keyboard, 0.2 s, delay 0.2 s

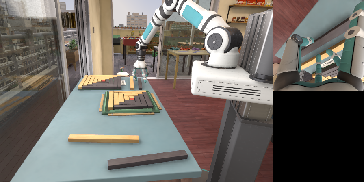R 38 375 1259, 0 100 1, -100 0 -1, 52, tips 0 -34 146, 111 -36 131, 20 27 146, -19 27 146, -110 -35 132. Base. Camera 424, 1 36 93, 100 -3 0

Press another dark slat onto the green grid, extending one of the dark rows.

-
